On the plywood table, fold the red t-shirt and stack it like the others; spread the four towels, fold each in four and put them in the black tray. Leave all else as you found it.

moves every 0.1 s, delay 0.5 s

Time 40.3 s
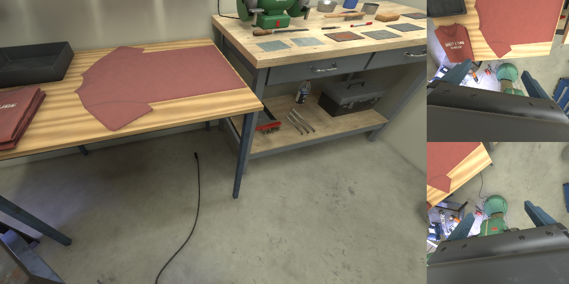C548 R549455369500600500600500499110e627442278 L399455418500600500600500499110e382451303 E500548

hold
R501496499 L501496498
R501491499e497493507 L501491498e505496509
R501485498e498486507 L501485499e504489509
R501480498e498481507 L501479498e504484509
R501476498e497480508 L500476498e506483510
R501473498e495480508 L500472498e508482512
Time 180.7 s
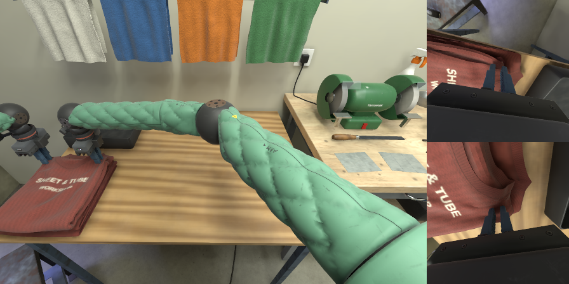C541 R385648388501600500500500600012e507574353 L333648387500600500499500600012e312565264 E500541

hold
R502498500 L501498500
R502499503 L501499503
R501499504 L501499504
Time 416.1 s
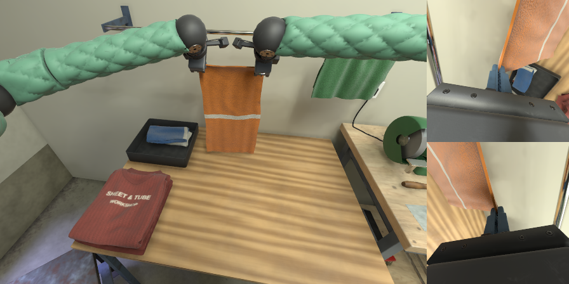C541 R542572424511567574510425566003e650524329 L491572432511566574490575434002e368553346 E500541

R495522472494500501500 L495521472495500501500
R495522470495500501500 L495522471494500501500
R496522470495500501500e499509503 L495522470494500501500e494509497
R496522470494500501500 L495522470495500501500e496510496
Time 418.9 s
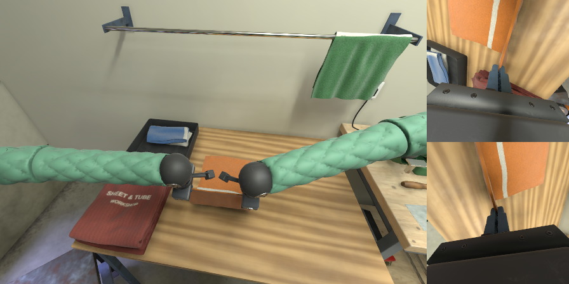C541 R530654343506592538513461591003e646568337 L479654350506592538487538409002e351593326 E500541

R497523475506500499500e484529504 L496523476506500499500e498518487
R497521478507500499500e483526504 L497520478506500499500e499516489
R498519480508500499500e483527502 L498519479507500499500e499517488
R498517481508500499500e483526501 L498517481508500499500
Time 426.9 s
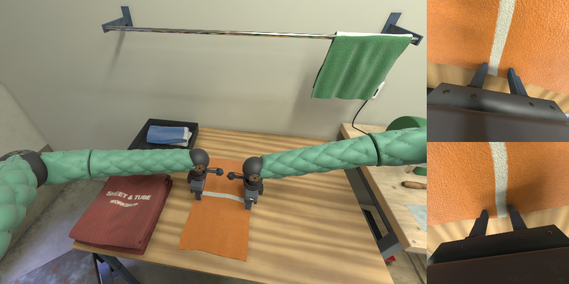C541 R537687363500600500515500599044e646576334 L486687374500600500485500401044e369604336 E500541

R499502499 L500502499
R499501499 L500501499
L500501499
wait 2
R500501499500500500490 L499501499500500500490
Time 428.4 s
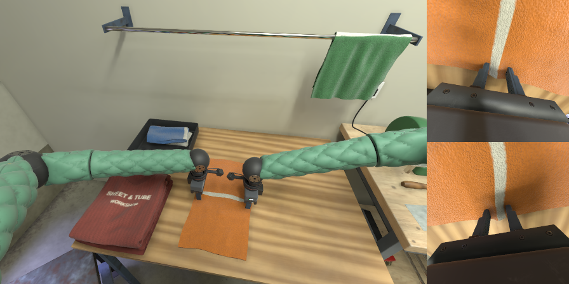C541 R537688364500600500515500599031e646576334 L486688374499600500485500401037e369604336 E500541

R500502499 L499501499500500500490
L499501499500500500490
R500501499500500500494
L499502499501500500503
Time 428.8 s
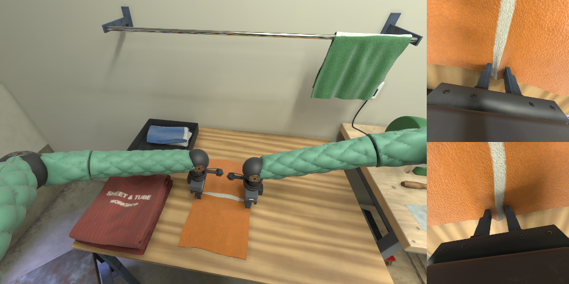C541 R537688364500600500514500599023e646576334 L486688374500600500485500401031e369604336 E500541

R500501498500500500493 L500501499501500500495
hold
L499502499500500500491
hold
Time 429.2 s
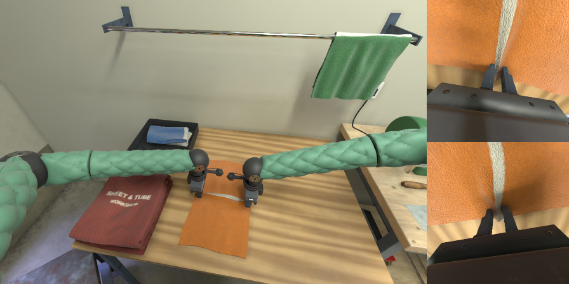C541 R537688364500600500514500599017e646576334 L486688374500600500485500401016e369604336 E500541

R500502499500500500497 L499501499500500500497
R499502499500500499497
R500501499
hold
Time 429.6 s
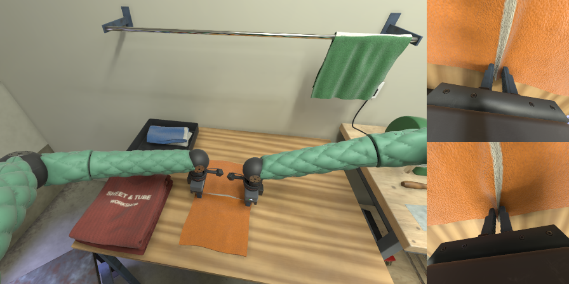C541 R537688364500600501514499599011e647576334 L486688374500600500485500401010e369604336 E500541

hold
hold
hold
hold
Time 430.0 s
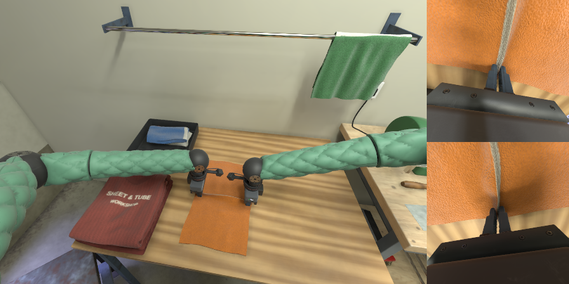C541 R537688364501600501514499599007e646576335 L486688374500600500485500401006e369604336 E500541

hold
hold
hold
hold
hold
hold
R500502499
hold
R500501499
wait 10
R500502499
hold
hold
R500501499
hold
hold
hold
hold
hold
hold
R500502499
hold
R500501499
hold
hold
hold
hold
hold
hold
hold
hold
hold
R500502499
hold
R500501499
hold
hold
hold
hold
hold
hold
R500500499499501501500 L499500499
R500497499 L499497499499499501500
R500490500 L499490499500499501500
R499482502501500500500 L500482499501500500500
R499472504502500500500 L499472500502500500500
R499466505502500499500 L499467500502500500500
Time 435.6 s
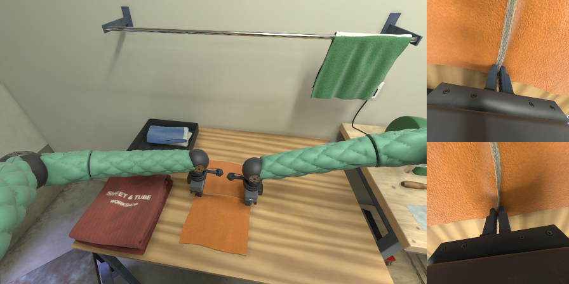C541 R537688364500600500515500599007e647577334 L486688374500600500485500401006e369604336 E500541

R499464506502500499500e500482503 L499464501502500499500
R499465507e500481503 L498464502
R499466508502500500500e502482501 L498465504502500500500
R499466509503500500500 L499466505503500500500
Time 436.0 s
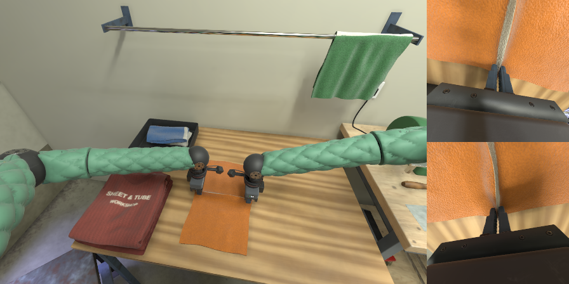C541 R537679365500600501515499599006e648573333 L486679374499600502486501401006e368601336 E500541

R499466509503500499500 L499466507503500500500
R499466508503500499500 L499466509504500499500
R499465510504500499500 L499465510504500499500e499483505
R499466510504500499500 L499466511503500500500e502482507
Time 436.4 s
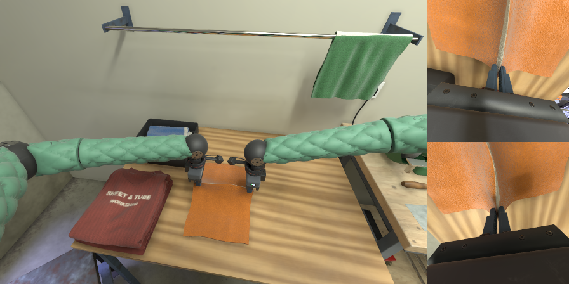C541 R537666368500600504515496599006e650564333 L485665376500600504485504401006e365594337 E500541

R499468509504500499500 L499468511503500500500
R499471509503500500500 L500471511504500499500
R499475509503500500500e497488502 L500475510504500499500e501496502
R500477509503500499500 L499477509503500500500e502490504
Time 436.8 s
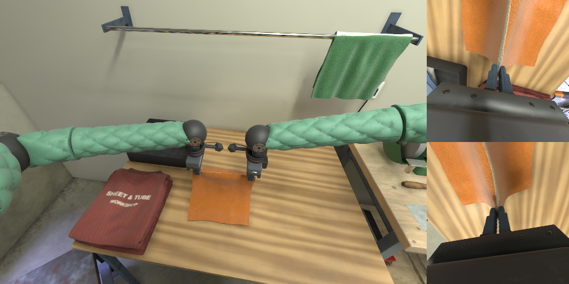C541 R537651372501600509515491598006e651557332 L485651379501600509486509401006e364587338 E500541

R500478509504500499500 L499479508503500500500
R500481509 L500480509503500500500
R500482509503500500500 L500482509503500499500
R499485508503500500500 L500485508503500499500
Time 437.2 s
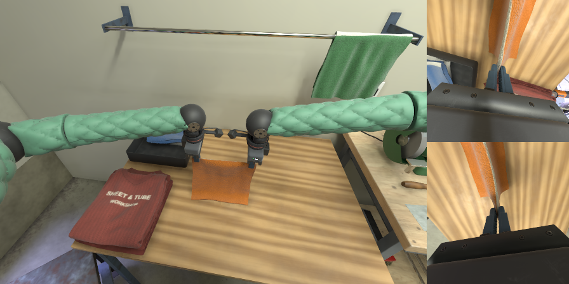C541 R537638377502599515515485598006e652551332 L485638385502599515486515402006e363582340 E500541

R499490504 L500490504
R500496500501500499500 L500496500501500500500
R500498499
hold
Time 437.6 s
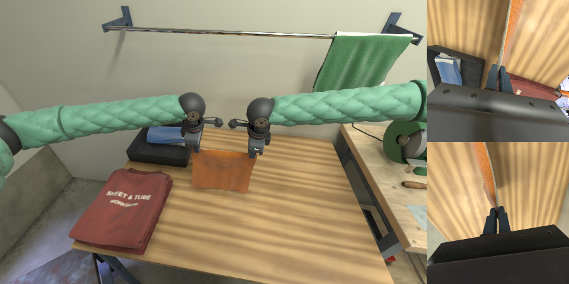C541 R537630382502598519515481597006e652547331 L485630389503598519486519403006e363577341 E500541

hold
hold
hold
hold
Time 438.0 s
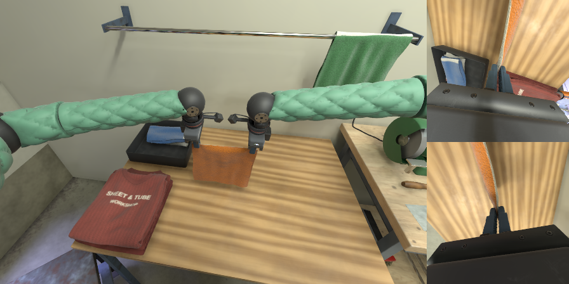C541 R537629382503598520515480597006e652546331 L485629390503598520486520403006e363576341 E500541

hold
hold
hold
R499503496502500500500 L499503497502500500500
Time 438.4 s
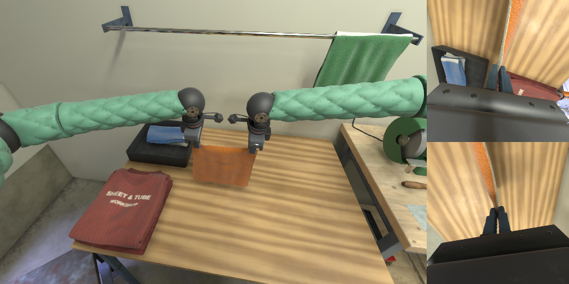C541 R537629383503598520515480597006e652545331 L485629390503598520486520403006e363576341 E500541

R498508493503500500500 L498507494503500499500
R498510491503500500500 L498510491503500499500
R497509489503500500500 L498510488503500500500
R497510484503500499500e498507503 L497510485503500500500
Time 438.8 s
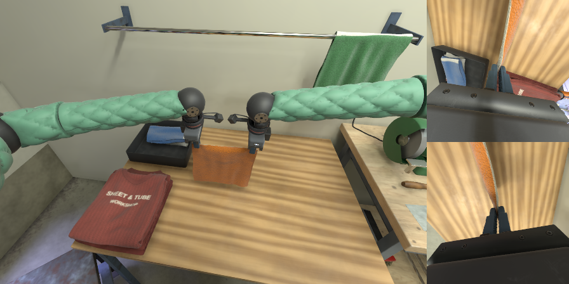C541 R537629383503598520515480597006e652546331 L485629390503598520486520403006e363576341 E500541

R497510481503500499500e498505503 L497509481503500499500
R496509478503500500500e498508502 L497510478503500499500
R496510476503500500500e498510502 L496511475504500499500
R496512474504500499500e496511504 L496512474504500499500
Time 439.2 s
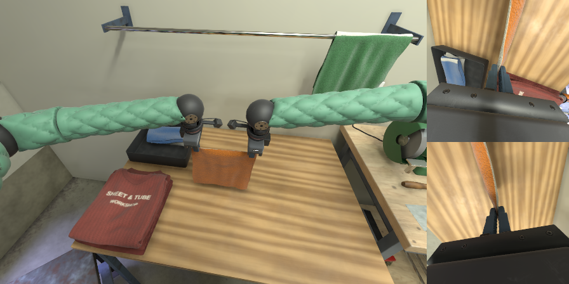C541 R537633379503597524515476596006e652548331 L485633387503597524486524404006e362579339 E500541

R496513473505500499500e495512504 L496512474504500500500e498505495
R496515471505500499500 L496515471504500500500e493512492
R496515472504500499500 L495516471505500499500e493516489
R495515471504500499500 L495516471505500499500
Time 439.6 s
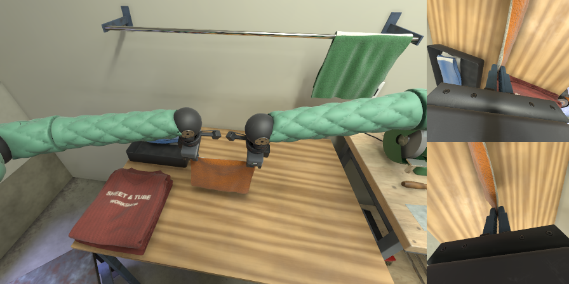C541 R535638369504596529515470594006e652551331 L483639377505595530486530406006e358582336 E500541

R495517471505500499500 L496517471504500499500
R496519473505500499500 L496518472504500499500
R496520473505500499500 L496520473505500500500
R496521472505500499500 L496521474506500500500
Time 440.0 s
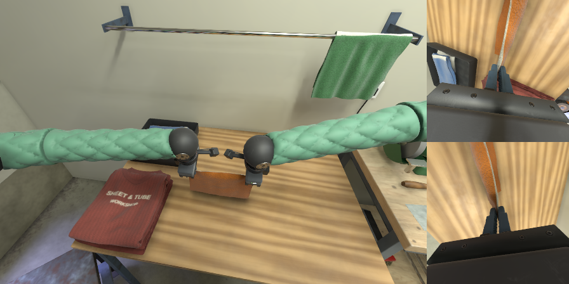C541 R534644359505593535514465592006e650555333 L481644367505593535487536408006e354586332 E500541

R496522473505499499500e488523507 L496522474506500499500
R496523475506499499500e488524507 L496522474505500499500
R496522476506500499500e487527506 L497522476505500499500
R497522478505501499500e488528504 L497522479506500499500
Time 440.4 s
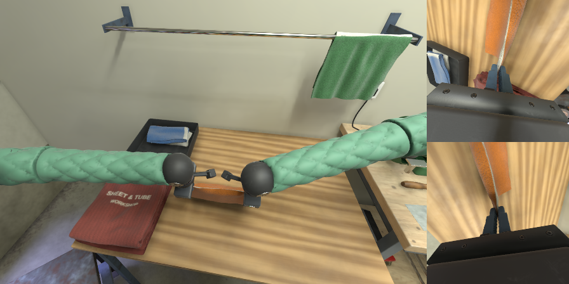C541 R532654346506590543514457589006e647565336 L480654354506590543487543411006e352593327 E500541

R497522480505500499500e488527503 L498522480506500499500
R498521482505500499500e488525502 L498521481505500500500
R498522482506500500500e487524502 L498522482505500500500
R498520484506500500500 L498520484506500499500
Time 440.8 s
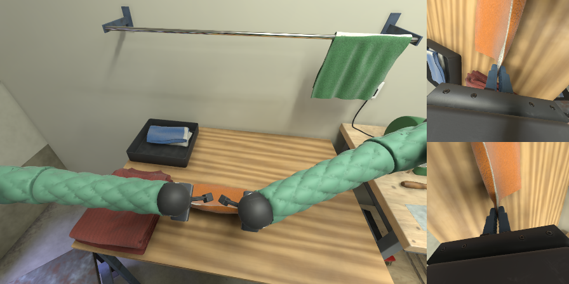C541 R530663337507587549513450586006e642576339 L478663345507587549488549414006e350602322 E500541

R499518486505500499500 L498518486506500499500
R499516488504500499500 L498516488505500499500
R499515489504500499500 L499515490504500500500
R499512492504500500500 L500512492503500500500e501506498
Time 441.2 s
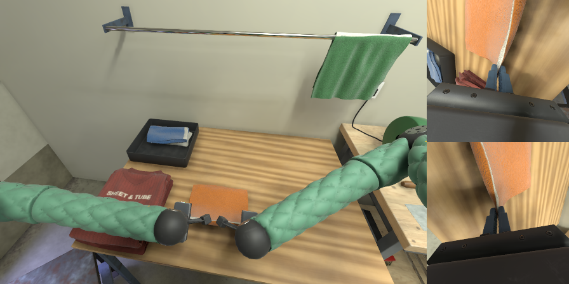C541 R529674328508582557512443581006e636588340 L477674336508582557488557419006e350610316 E500541

R499510493503500500500 L500510493503500499500
R500506496 L500505496
R500501498501500500500
hold
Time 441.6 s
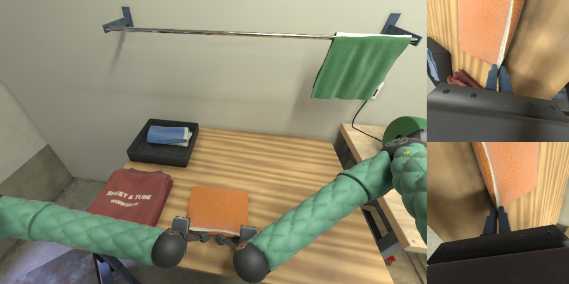C541 R528681324509578562512437577006e631598340 L476682332509578562489563423006e349616311 E500541

R501499499
R501499499
Re499495503
hold
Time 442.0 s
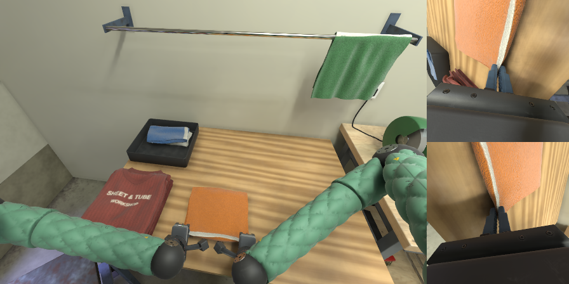C541 R528684323509577564512436576006e629601340 L476684331510576564489565424006e349618310 E500541

L501499499
hold
hold
hold
R501500499500500499503 L501499499500500501503
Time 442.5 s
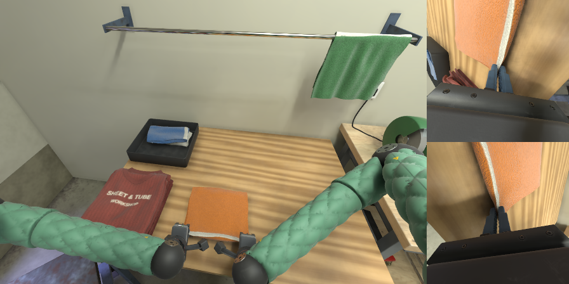C541 R528683323509576564512436576006e629600340 L476684331509576564489564424006e349618310 E500541

R501500499500500499510 L501499499500501501510
hold
R501499499500500500514 L500499498500500500505
R500498495499500500500 L500498494499500500500
R499496491498500500504 L499496491499500501504
R499494489498500501500 L499494489498500501500
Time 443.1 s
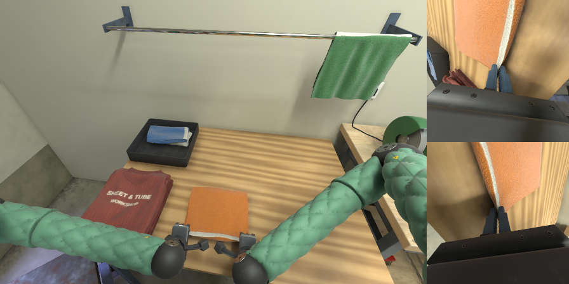C541 R528684323510576564511436576006e628601340 L477684331509577564489564424006e350618311 E500541

R499492490497500501504 L499492489497500500504
R500489493495500501500 L500488493495500501500
R500485497493500501504 L500485498492500501504
R501484500491500501500 L501483501491500501500
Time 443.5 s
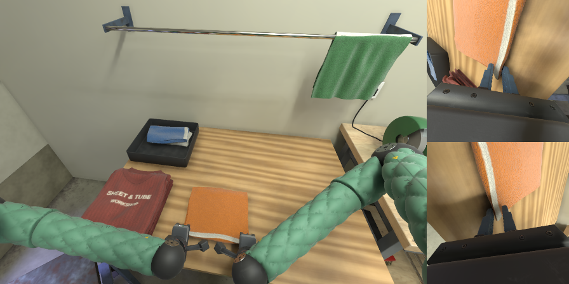C541 R528683321510577562511437577024e628601340 L476683329509577563488564424024e349618310 E500541

R501483501491501502503e514478499 L502483502491501502503e501482513
R500485501492506504500e514484497 L503486506492506504500e503478518
R499488502492512506503e514493493 L505487512492512506503e503475520
R497490502492515507500e514499491 L507489520492515508500e506473523
